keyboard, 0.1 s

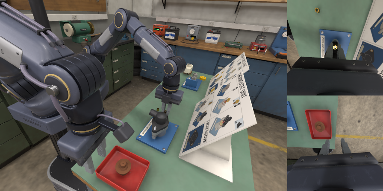R -100 322 197, 0 100 0, -36 0 -93, 36. L 126 401 494, 0 100 0, 88 1 -47, 12. Camera 493, 3 54 84, 100 -6 0

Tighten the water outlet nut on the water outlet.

L> a1 e11 x12
